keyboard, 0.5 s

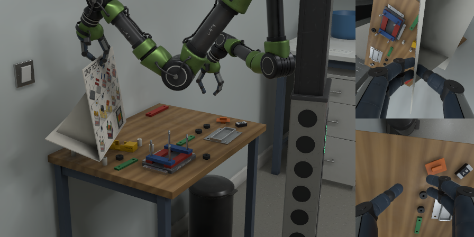R 142 710 2353, 1 100 0, 93 -1 -36, 38, tips 0 -28 145, 12 27 146, -12 27 146. L -269 446 1841, 20 94 27, -98 17 12, 0, tips 0 8 145, 12 -6 146, -12 -6 146. Base. Camera 848, 0 34 94, 100 0 0

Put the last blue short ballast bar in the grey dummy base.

R> d1 w1 x1 L> w1 B 1 1 -12.4
